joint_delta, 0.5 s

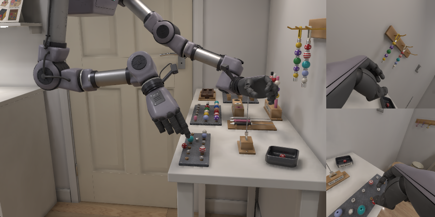R joints -18 2 113 -26 -65 86, 395 -346 61, 39 19 -90, 32 -94 -6, 10, tips 15 29 125, 22 64 125, 5 43 74, -11 40 66, -27 37 59. L joints 42 -17 27 100 -43 -51, 620 -186 142, 0 -98 -19, -95 6 -29, 21, tips 15 -29 125, 22 -65 126, 5 -65 125, -12 -65 122, -32 -65 109. Torso joints 620. Base. Camera 481 -1140 338, -17 95 -25, 99 17 -2

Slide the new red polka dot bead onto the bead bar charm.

R463481499467522546501t500501500i500500500m500500500r500500500l500500499 L500500500501500499499t500499500i500500500m500500500r500500500l500500500 B500500500
